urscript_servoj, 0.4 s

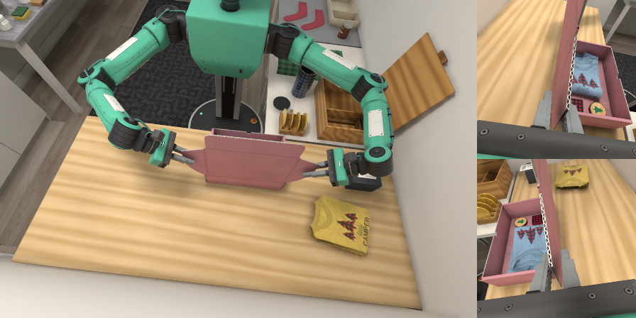R joints 82 33 -65 82 -61 69 -48, 679 -37 220, -4 82 -58, 100 4 -1, 14. L joints 91 59 -80 73 140 -84 -72, 668 353 218, 2 -82 -57, -100 -3 2, 14. Torso joints 514. Base. Camera 1003 113 888, -46 1 -89, -11 99 7
servoj([1.4227, 0.5751, -1.1419, 1.4253, -1.0601, 1.2076, -0.8353]) # right
rq_move(222) # right
servoj([1.5901, 1.0271, -1.4020, 1.2691, 2.4402, -1.4610, -1.2625]) # left
rq_move(222) # left
set_torso([0.514])
set_base([0.000, 0.000, 0.0000])

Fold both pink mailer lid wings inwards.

servoj([1.4195, 0.5742, -1.1395, 1.4248, -1.0579, 1.2042, -0.8383]) # right
rq_move(236) # right
servoj([1.5911, 1.0262, -1.4018, 1.2702, 2.4373, -1.4615, -1.2603]) # left
rq_move(236) # left
